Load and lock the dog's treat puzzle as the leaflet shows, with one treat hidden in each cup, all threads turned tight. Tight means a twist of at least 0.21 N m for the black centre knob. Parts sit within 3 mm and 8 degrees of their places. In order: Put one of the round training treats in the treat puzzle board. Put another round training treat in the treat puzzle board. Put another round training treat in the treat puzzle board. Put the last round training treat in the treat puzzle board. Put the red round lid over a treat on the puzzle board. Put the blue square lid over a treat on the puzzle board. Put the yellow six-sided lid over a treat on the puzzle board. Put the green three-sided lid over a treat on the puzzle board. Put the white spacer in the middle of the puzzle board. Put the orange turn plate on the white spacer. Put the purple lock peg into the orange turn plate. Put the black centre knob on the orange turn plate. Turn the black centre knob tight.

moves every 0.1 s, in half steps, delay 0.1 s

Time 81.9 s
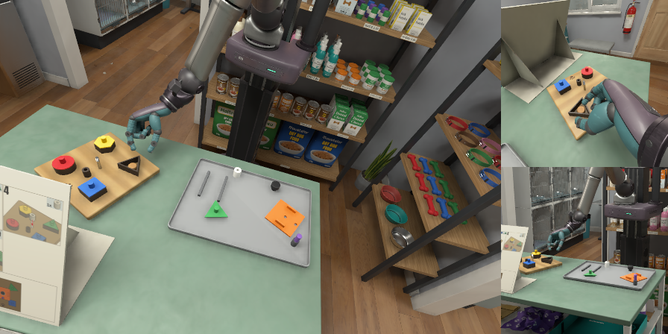C546 R452635380502576435400500497017t515524624i515569626m506544574r490540565l479539559e507516420

R619504455498484501500
R621504456497484500500
R622504455499484498500
R619504455499484498500e579504494
R618506456497484500500
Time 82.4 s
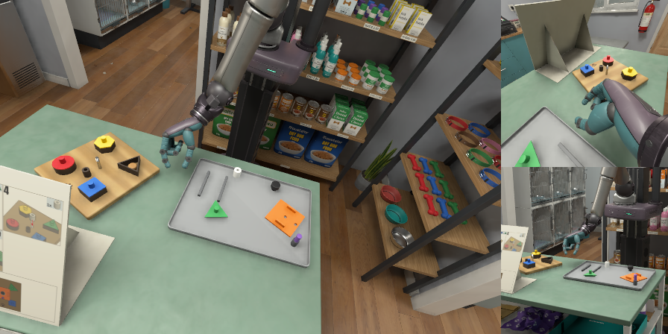C546 R478636370510575435401500485017t515524624i515569626m506543574r490540566l479539559e523516418

R612508458497484500500
R598510463497484500500
R583512470500484500500
R561518477
R544520485500492500500
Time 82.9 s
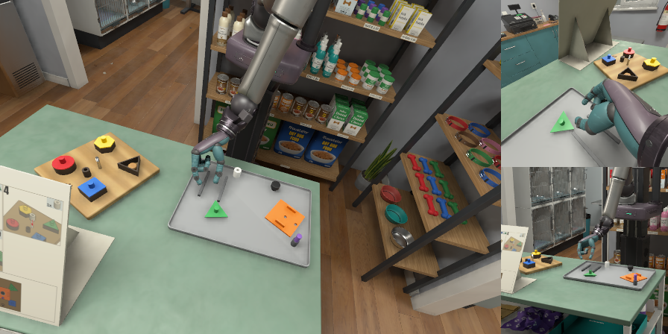C546 R501639361518575436404500473017t515524624i515569626m506543574r490540566l479539559e538518417

R525516493
hold
hold
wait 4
R497498502
R495498504
